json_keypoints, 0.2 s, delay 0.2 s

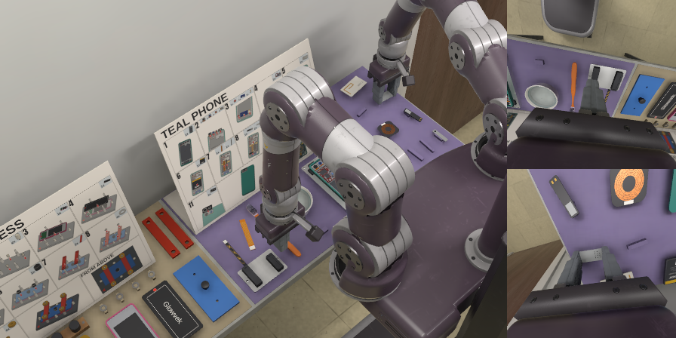R 480 -327 17, -1 1 -100, 10 99 1, 38. L 284 199 92, 0 1 -100, 1 100 1, 0. Base. Camera -296 679 1401, 48 -35 -81, -63 -77 -4
{"right": {"points": [481.1, -328.2, 136.6, 477.1, -356.2, 16.4, 482.9, -298.1, 16.9]}, "left": {"points": [284.0, 198.3, 212.1, 284.4, 209.0, 92.2, 284.3, 189.0, 92.1]}, "base": [0.0, 0.0, 0.000]}

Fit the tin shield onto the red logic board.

{"right": {"points": [467.2, -287.6, 161.3, 463.8, -313.9, 41.1, 468.8, -259.1, 41.6]}, "left": {"points": [283.8, 198.1, 212.2, 284.3, 208.8, 92.3, 284.2, 188.6, 92.2]}, "base": [0.1, 0.0, 0.000]}
